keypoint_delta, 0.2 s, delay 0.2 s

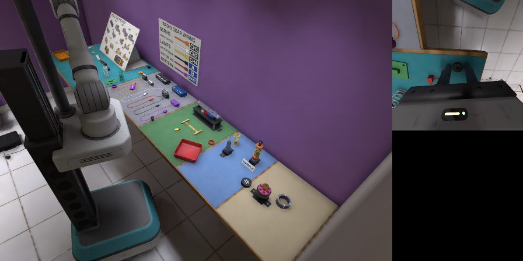R -617 838 1248, 0 100 0, -67 0 -74, 32. Base. Camera 853, 4 67 74, 100 -7 0

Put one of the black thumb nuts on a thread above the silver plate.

R500500500488501488511501513 B500500500
